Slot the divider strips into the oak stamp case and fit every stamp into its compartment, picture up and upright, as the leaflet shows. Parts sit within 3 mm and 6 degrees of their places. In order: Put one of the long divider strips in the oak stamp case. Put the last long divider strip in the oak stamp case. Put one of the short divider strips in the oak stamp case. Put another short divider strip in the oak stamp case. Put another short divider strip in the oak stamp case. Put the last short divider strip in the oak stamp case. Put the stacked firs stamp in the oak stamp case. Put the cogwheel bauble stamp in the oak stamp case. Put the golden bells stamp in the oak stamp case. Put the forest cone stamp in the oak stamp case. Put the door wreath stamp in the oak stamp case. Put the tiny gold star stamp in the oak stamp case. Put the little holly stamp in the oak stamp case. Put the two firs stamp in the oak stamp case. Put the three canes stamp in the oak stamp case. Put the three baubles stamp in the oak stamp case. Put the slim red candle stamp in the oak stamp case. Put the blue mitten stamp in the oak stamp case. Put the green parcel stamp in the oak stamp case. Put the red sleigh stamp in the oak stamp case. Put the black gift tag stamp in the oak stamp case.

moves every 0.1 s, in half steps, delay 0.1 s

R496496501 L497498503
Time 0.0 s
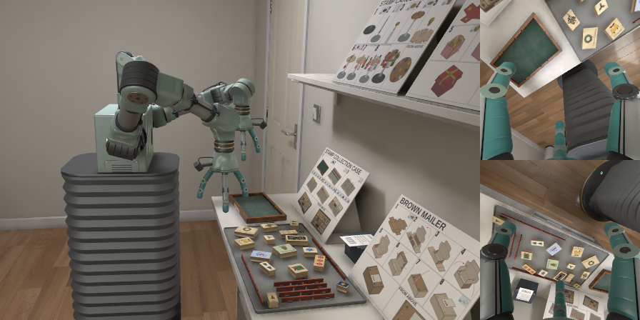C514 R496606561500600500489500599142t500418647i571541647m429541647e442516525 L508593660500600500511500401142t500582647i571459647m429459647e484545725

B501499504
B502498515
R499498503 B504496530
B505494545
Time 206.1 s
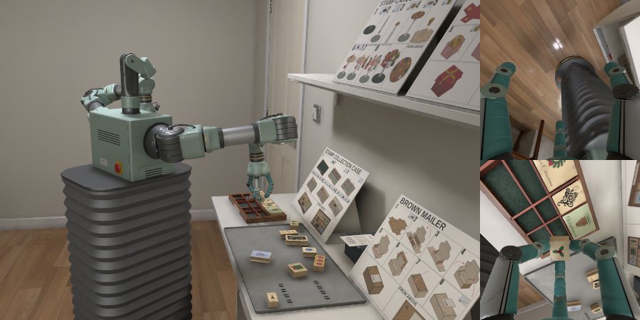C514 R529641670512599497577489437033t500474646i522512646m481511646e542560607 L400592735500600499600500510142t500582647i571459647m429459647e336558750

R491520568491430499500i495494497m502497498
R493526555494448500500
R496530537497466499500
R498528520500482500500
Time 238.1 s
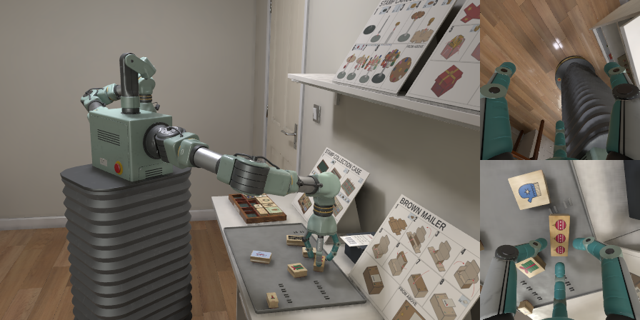C514 R572654561500600500572500430047t500468647i528516646m473515647e514577525 L400592735500600500600500510142t500582647i571459647m429459647e336558750

hold
hold
hold
R496502501
R496506499
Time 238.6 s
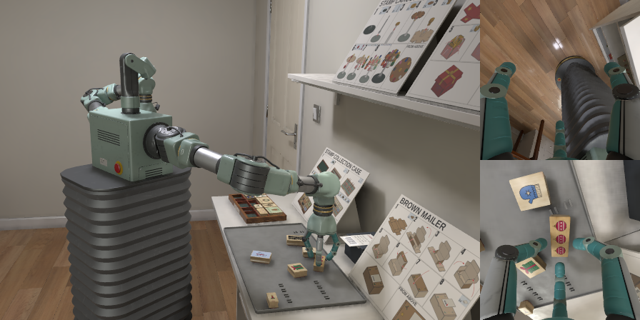C514 R572654562500600500572500430047t500468647i528516646m473515647e514577525 L400592735500600500600500510142t500582647i571459647m429459647e336558750

R496512499
R496514499
R497516499
R497514499
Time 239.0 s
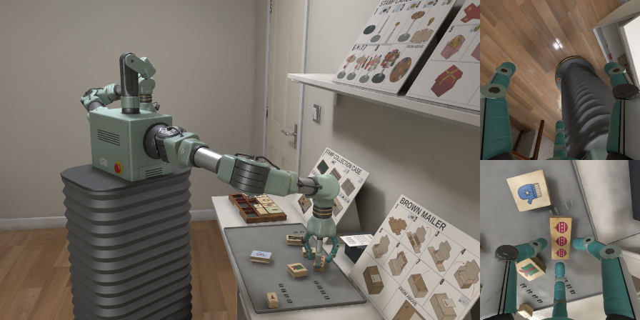C514 R572656562500600500572500431047t500468647i528516646m473515647e514577525 L400592735500600500600500510142t500582647i571459647m429459647e336558750

hold
R498502501
hold
hold
Rt500505500i497498500m504498500
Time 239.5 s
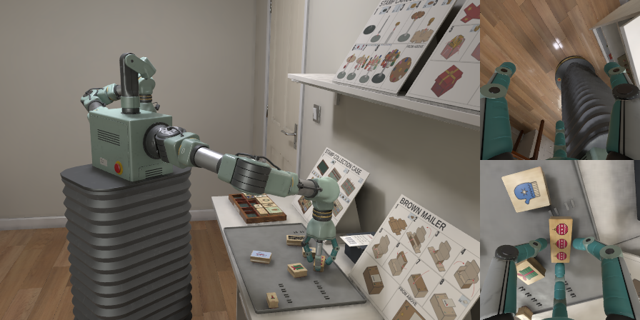C514 R572658562500600500572500430047t500468647i528516646m473515647e515577526 L400592735500600500600500510142t500582647i571459647m429459647e336558750

Ri496498500
Rt500506500i496498500m504498500
Rt500506500i496498500m504498500
Rt500505500i496498500m501500500
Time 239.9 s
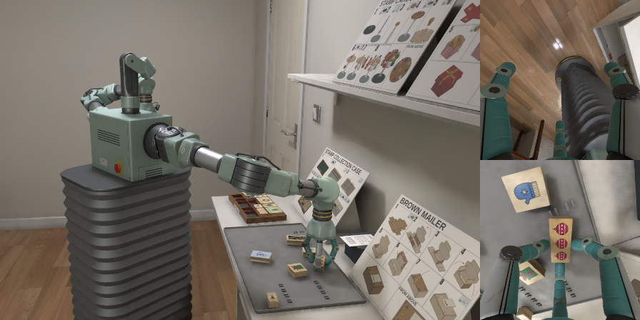C514 R572658562500600500572500430039t500474647i524514647m476514647e515577526 L400592735500600500600500510142t500582647i571459647m429459647e336558750

Rt500502499i498499499m503499499
Rt500505497i494496497m507496497
R497498499
R497496499t500503498i496497498m505497498
R497482499t500503499
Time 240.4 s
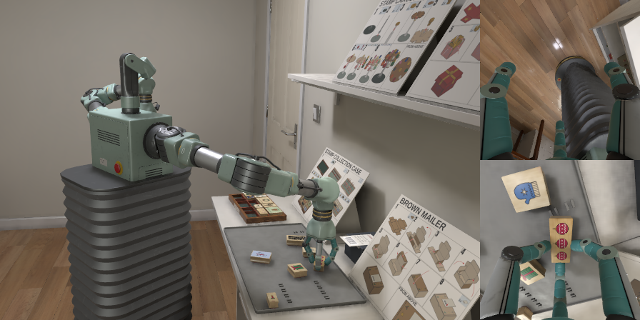C514 R572658562500600500572500430036t500476646i523514646m478513646e515577526 L400592735500600500600500510142t500582647i571459647m429459647e336558750

R497464503m504497499
R494436513
R487414530500502500500
R473408566500510500500e507498508
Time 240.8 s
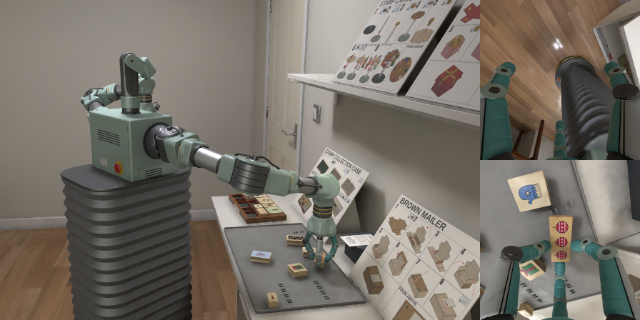C514 R572654562500600500572500430035t500475646i523514646m478512646e514577525 L400592735500600500600500510142t500582647i571459647m429459647e336558750

R460418602500522500500
R450444635500538500500t500504499i496496499
R443468652500554500500m502499499
R441486659502570499500
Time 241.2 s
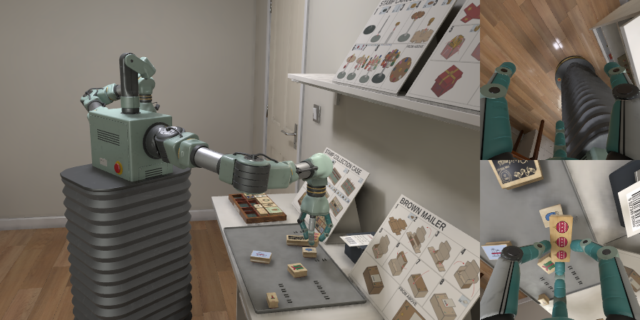C514 R567641576500600501565500424035t500475646i523514646m479512646e516576527 L400592735500600500600500510142t500582647i571459647m429459647e336558750

R438494662504582499500i495496498m503498499
R439496659504590499500i495495498m504498499
R438498657506596500500t500505498i494495497m505497498
R442496654506598500500e567468613
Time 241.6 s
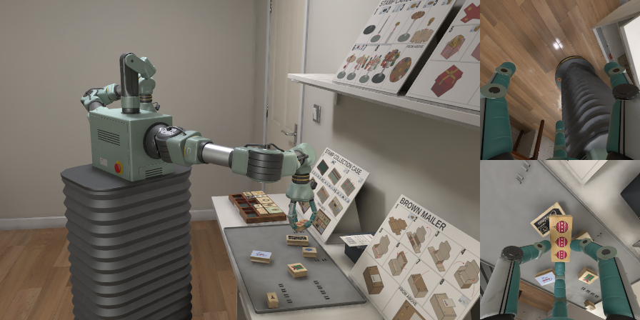C514 R558640601502600501530500405035t500476646i523513646m479512646e526571538 L400592735500600500600500509142t500582647i571459647m429459647e336558750

R440498650506600500500
R443498645506600500500m504498499
R444498643507602502500
R446498642507602502500
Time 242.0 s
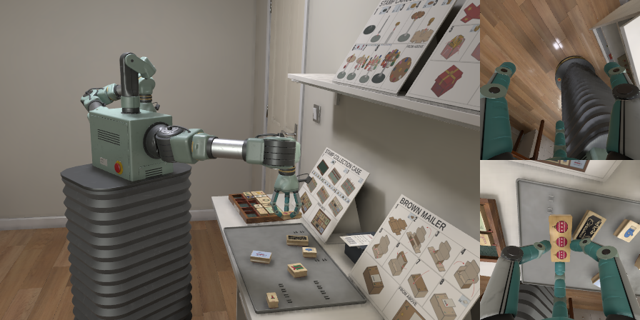C514 R549640625503600502477503403034t500476646i523513646m479512646e536567556 L400592735500600500600500510142t500582647i571459647m429459647e336558750

R446496642507602502500
R446496642507600502500e528506642
R445498645507600502500e520512649
R444498649508600504500e510514652
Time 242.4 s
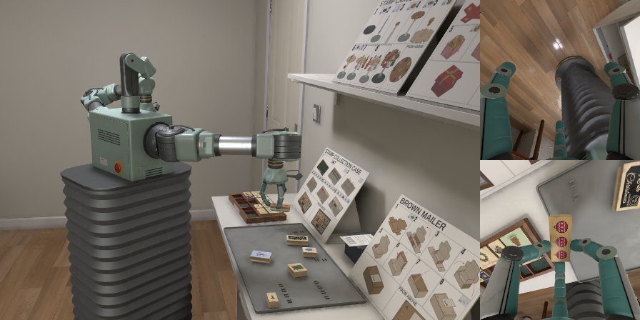C514 R541640648503600503429505429034t500476646i523513646m479512646e542567577 L400592735500600500600500510142t500582647i571459647m429459647e336558750

R442498654509598503500
R440498657509594503500
R440498657507590502500
R442500650507578502500i495494497m503497498
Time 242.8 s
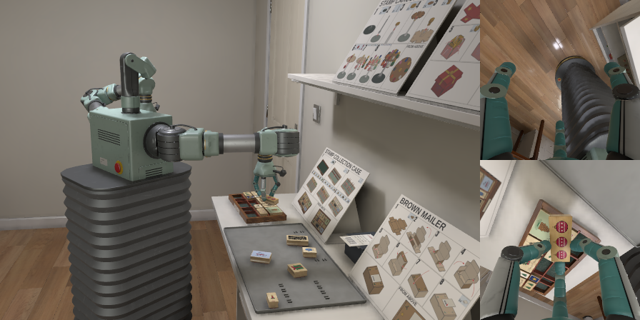C514 R533640673504600505403505475034t500476646i523513646m479512646e543569601 L400593735500600500600500510142t500582647i571459647m429459647e335558750

R447508638505566503500
R454516616505550503500
R465526592505536503500i495496498m502499499
R478530560504524501500t500504499i496496499m501500500
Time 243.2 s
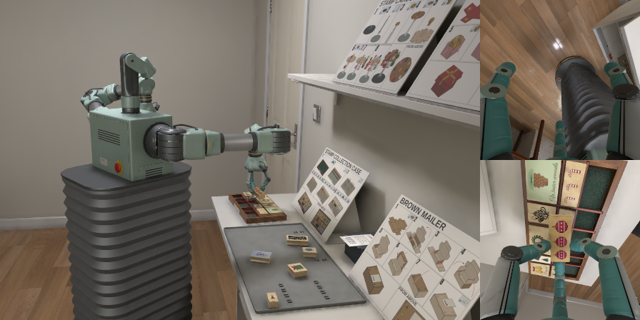C514 R524641696505600506401504514034t500475646i523513646m479512646e538573624 L400593735500600499600500510142t500582647i571459647m429459647e335558750

R487532532
R494526513m501499500
R499518503
R500512500
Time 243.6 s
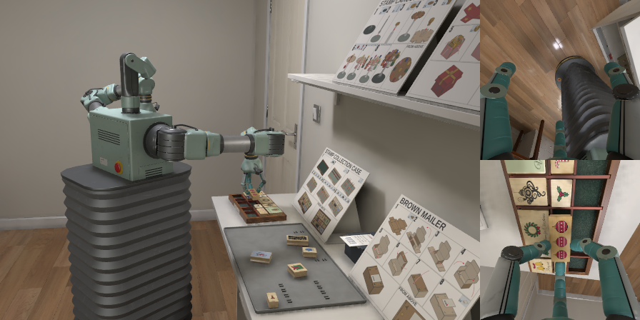C514 R521646704505600507403503525035t500475647i523513646m479512646e535578632 L400593735500600499600500510142t500582647i571459647m429459647e335558750

R499506498
hold
hold
hold
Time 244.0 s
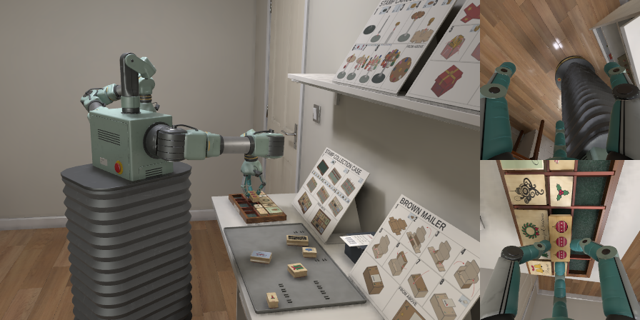C514 R521648704505600507403504525035t500475647i523513646m478512646e535579632 L400592735500600499600500509142t500582647i571459647m429459647e335558750

hold
hold
R501498496
R503498495
R502498493
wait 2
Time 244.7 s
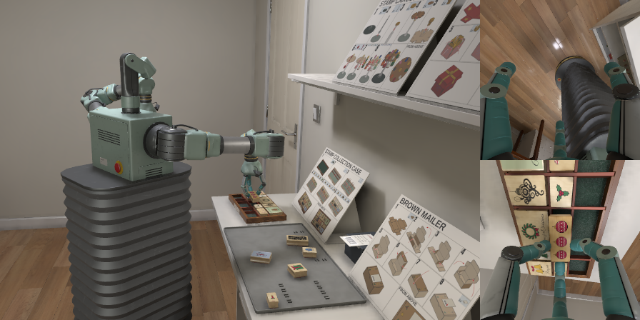C514 R521648704505600507403504525035t500475647i523513646m478512646e535579632 L400593735500600499600500510142t500582647i571459647m429459647e335558750

hold
hold
R499500498497500499500
R499502498495502497500
R499506498494502496500
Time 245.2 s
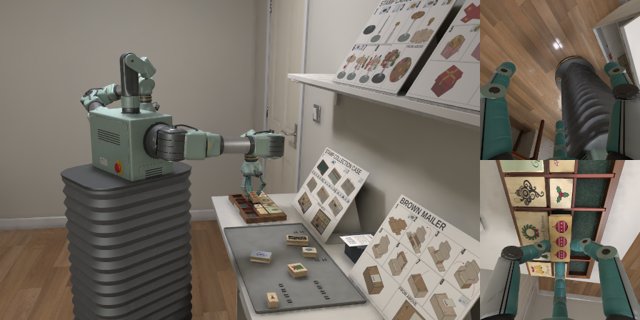C514 R522649704506600506403504525035t500475647i523513646m478512646e535579631 L400593735500600499600500510142t500582647i571459647m429459647e335558750

R499510498494502496500
R501512496494502496500
R501512496
R501510496
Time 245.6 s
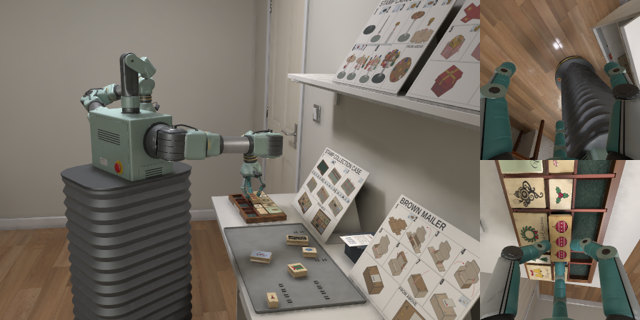C514 R522650704508600503404507526035t500475647i523513646m478512646e534579634 L400593735500600499600500510142t500582647i571459647m429459647e335558750

R499510498
R499510498
R499510498
R501508496
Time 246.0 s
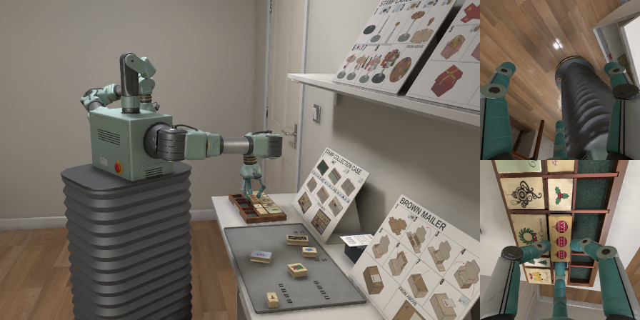C514 R522652704508600502404508526035t500475647i523513646m478512646e533580635 L400593735500600499600500510142t500582647i571459647m429459647e335558750

R500504494
R501500491
hold
hold
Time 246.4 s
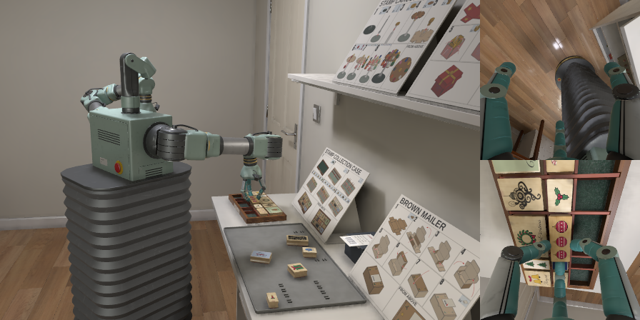C514 R522653703508600502404508526035t500475647i523513646m478512646e533581634 L400593735500600499600500510142t500582647i571459647m429459647e335558750

hold
Ri497497499m500499500
R499500496t500502500i499499500
R499498496t500499500i501500500m499500500
R499496496t500498500i502501500m498501500
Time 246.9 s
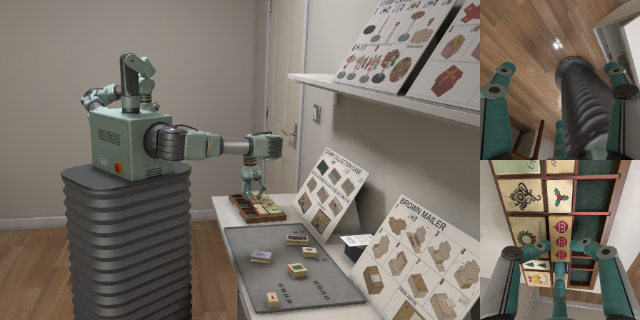C514 R522654703508600502404508526035t500475647i523513647m478512646e533581634 L400593735500600499600500510142t500582647i571459647m429459647e335558750

R501492497t500496500i503501500m497502500
R501488497t500496500i504502500m496503500
Rt500496500i502501500
hold
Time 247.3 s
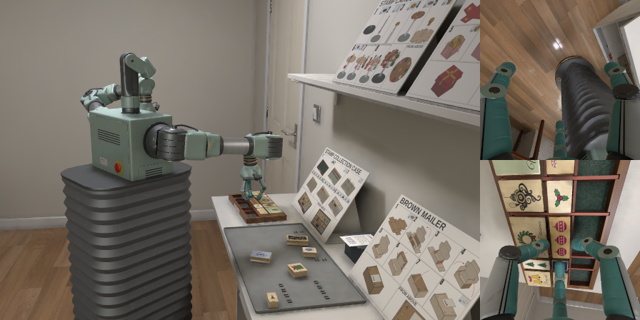C514 R522653703508600502404508526042t500471647i526515647m475514646e533581634 L400593735500600499600500510142t500582647i571459647m429459647e335558750

hold
hold
R501486489t500503500i497499500m502499501
R501474477500498500500t500504499i495498499m504498499
R501464447500496500500t500502500i498499500m502499500
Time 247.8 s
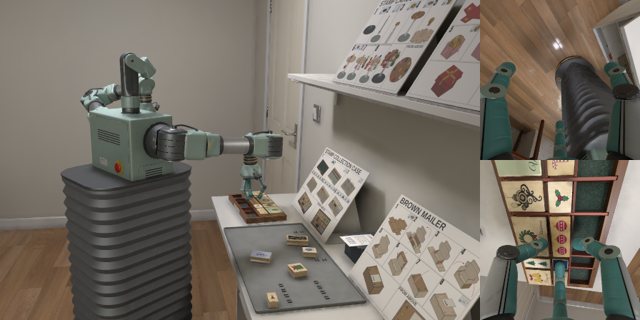C514 R522652702508600502404508526044t500471647i526515647m474515647e534580634 L400593735500600499600500510142t500582647i571459647m429459647e335558750

R503462415500494500500
R506470378500490500500
R510480351498486501500
R510490332499482503500
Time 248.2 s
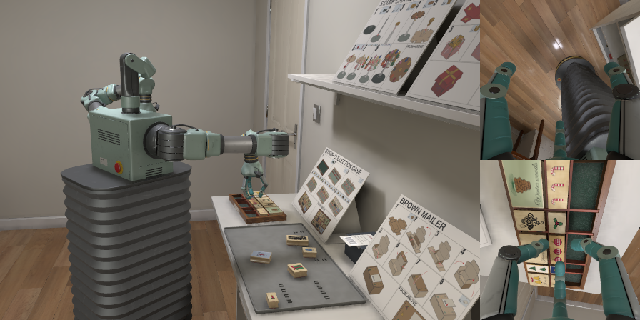C514 R523647689509600503403508522041t500472647i524514647m475514646e538577624 L400593735501600499600500510142t500582647i571459647m429459647e335558750

R508494327499480503500
R508498327499478503500
R508498327496478501500
R510498326496476501500
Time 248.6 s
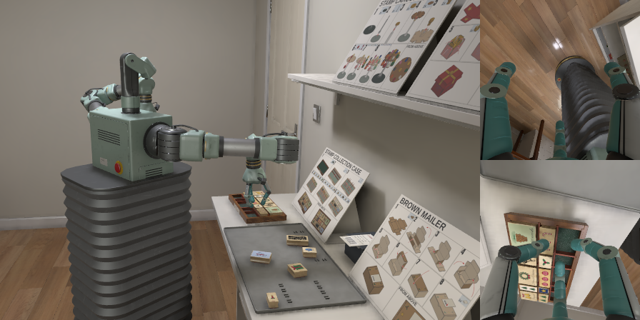C514 R524646662508600503401507511041t500472647i524514647m475514646e544575599 L400592735500600499600500510142t500582647i571459647m429459647e335558750

R510498326496474501500
R512498325496472501500
R512498325496472501500
R512498327497472503500
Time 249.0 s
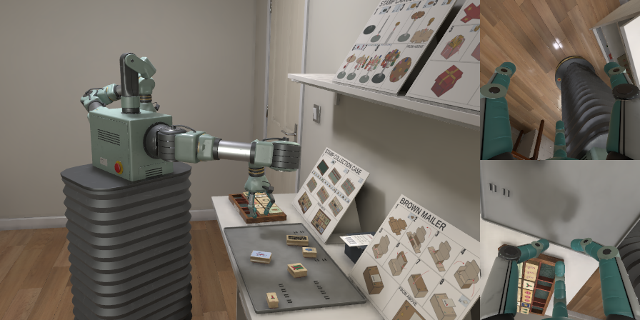C514 R526646635507600503400507497041t500472647i524514647m475514646e541574570 L400592735500600499600500510142t500582647i571459647m429459647e335558750

R512498327497472503500
R510498328497472503500
R510498326496472501500
R506498327496472501500e359508349
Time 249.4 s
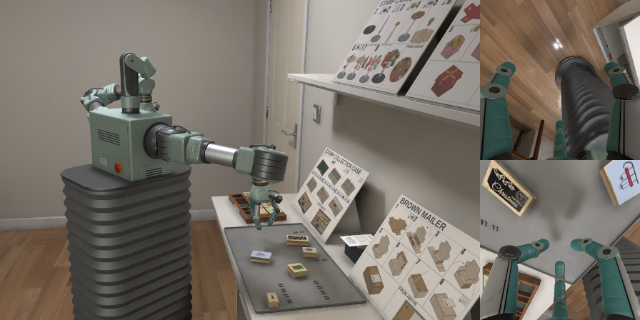C514 R528646608505600502402505482041t500472647i524514647m475514646e528573541 L400592735500600499600500510142t500582647i571459647m429459647e336558750

R506498327496472501500
R502498329497472503500
R502500327497472503500
R502498327497472503500e355482419
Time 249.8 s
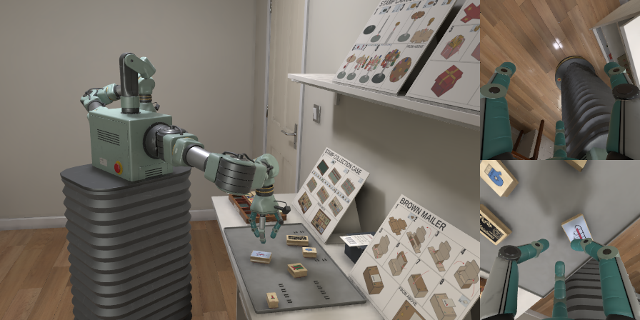C514 R529646581503600502406504467041t500472647i524514647m475514646e504574517 L400592735500600499600500510142t500582647i571459647m429459647e336558750

R503498326498472501500e362478438
R503496326498474501500e377472454
R505498325498476501500e394470468
R506496327496478501500e412468476
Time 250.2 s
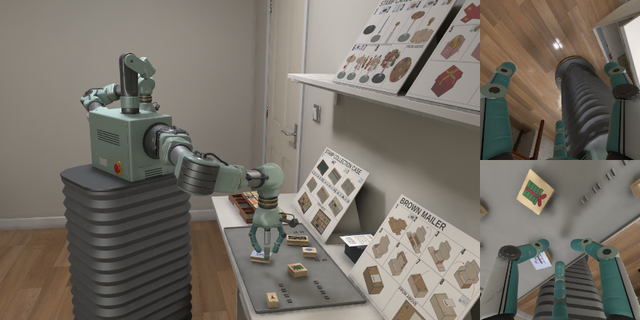C514 R530646553502600502411502454041t500472647i524514647m475514646e482571506 L400592735500600499600500510142t500582647i571459647m429459647e336558750

R507498329496478501500e432470485
R507500337498480501500e451478491
R505510351498484501500e466490494
R505522374498488501500
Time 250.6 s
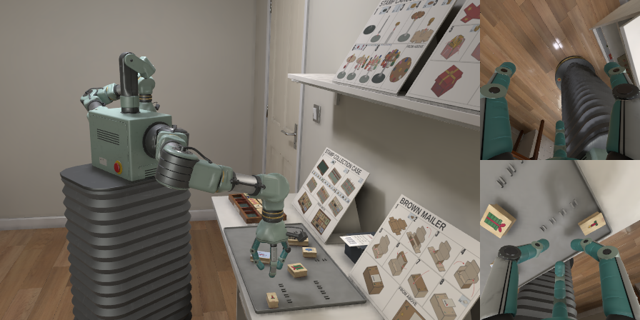C514 R531646527501600501417501444041t500472647i524514647m475514646e469566503 L400592735500600500600500510142t500582647i571459647m429459647e336558750

R503528400498492501500
R501532434498494501500
R500532462
R499522484
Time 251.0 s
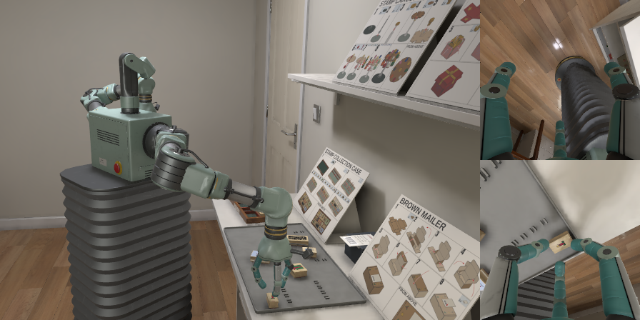C514 R532651511500600500420500440041t500472647i524514647m475514646e467567502 L400592735500600500600500510142t500582647i571459647m429459647e336558750

hold
hold
hold
R497498499
hold
